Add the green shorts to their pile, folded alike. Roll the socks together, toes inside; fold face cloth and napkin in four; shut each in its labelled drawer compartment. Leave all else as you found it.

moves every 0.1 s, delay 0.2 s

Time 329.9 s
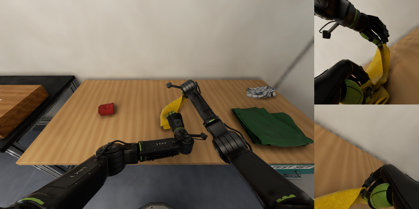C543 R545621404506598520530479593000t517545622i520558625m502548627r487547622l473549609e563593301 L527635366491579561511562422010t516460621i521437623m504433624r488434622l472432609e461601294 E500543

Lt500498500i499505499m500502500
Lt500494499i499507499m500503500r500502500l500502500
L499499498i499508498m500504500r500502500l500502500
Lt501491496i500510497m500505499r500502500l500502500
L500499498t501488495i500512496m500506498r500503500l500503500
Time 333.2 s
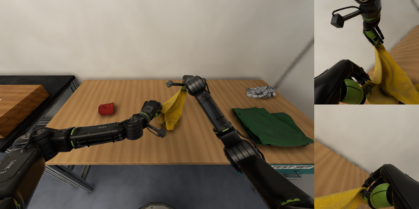C543 R538597391504592538510461592000t517545622i520558625m502548626r487547622l473549609e574598295 L501608360524581554466559427000t519456621i521439625m504442625r488446622l472444609e407582295 E500543

R491480479504495499500 L479477494499509499500i499519493r500501500l500501500
R491480478504495499500 L480475494500510500500m500508496
R491480477504495500500 L482475494500509500500
R492480477504495501500 L483475494500507500500t500479489
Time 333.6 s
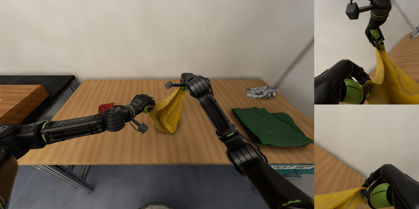C543 R534589383501590544503456590000t517545622i520558625m502548626r487547622l473549609e576599293 L492599358532581549456559432000t519455621i521439626m504442625r488446622l472444609e394570290 E500543

R494480477504495501500 L484475493500506500500
R494480476504495500500 L486474493500506499500
R494481475504495500500e507498498 L487474492500505499500
R494482475504495501500e507498499 L487475492501505500500
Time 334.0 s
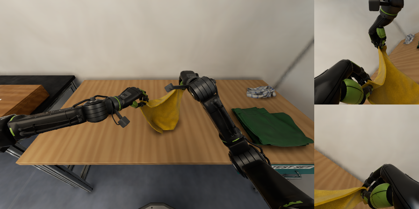C543 R530580373497587550497450587000t517545622i520558625m502548626r487547622l473549609e578600292 L484588355538581546448559438000t520455622i522439626m504442625r488447622l472445609e385559284 E500543

R494482474504495501500 L488475492501505500500
R495483474503495500500 L489475491500505499500
R495482474503496500500 L490475491500504500500e493469486
R496483474504496501500 L491476491500504500500
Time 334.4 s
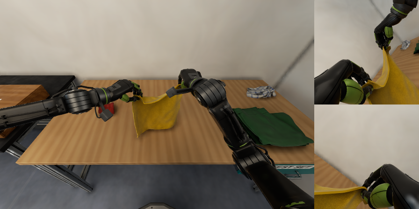C543 R527572363493583555490445583000t517545622i520558625m502548626r487547622l473549609e581600291 L479577352542580543444560443000t520455622i522439626m504442625r488447622l472445609e380549278 E500543

R497485476503496501500 L493478492500504499500
R498487480502496500500 L495481493500504500500
R498489485502497500500 L497485495500503500500
R499493489 L498489496
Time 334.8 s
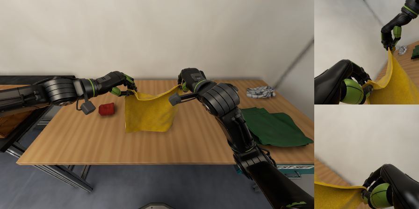C543 R525566352489580559486440579000t517545622i520558625m502548626r487547622l473549609e581600291 L474567349546579541441561447000t520455622i522439626m504442625r488447622l472445609e377536272 E500543

R500496494501499500500 L499495497
R500498497
hold
L502499499
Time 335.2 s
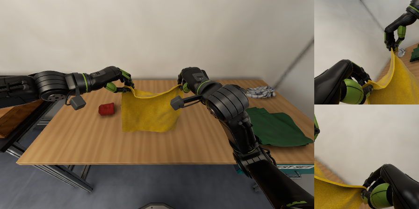C543 R524562348487579560483438577000t517545622i520558625m502548626r487547622l473549609e581599292 L473563347547579540440561449000t520455622i522439626m504442625r488447622l472445609e378527269 E500543

hold
hold
hold
hold
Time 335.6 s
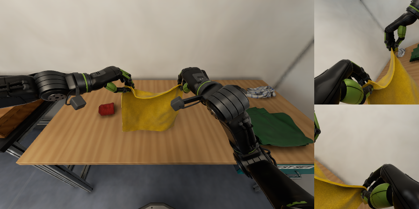C543 R524563347487579560483438577000t517545622i520558625m502548626r487547622l473549609e581599292 L473563347547579540440561449000t520455622i522439626m504442625r488447622l472445609e378527269 E500543

L502498498
hold
L502498499501500500500
hold
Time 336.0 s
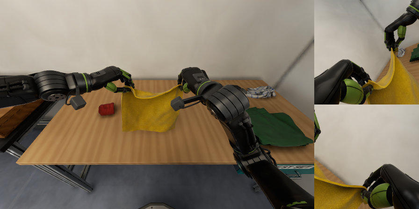C543 R524563347487579560483438577000t517545622i520558625m502548626r487547622l473549609e581599292 L473562347547579540440561449000t520455622i522439626m504442625r488447622l472445609e378528269 E500543

hold
hold
hold
hold
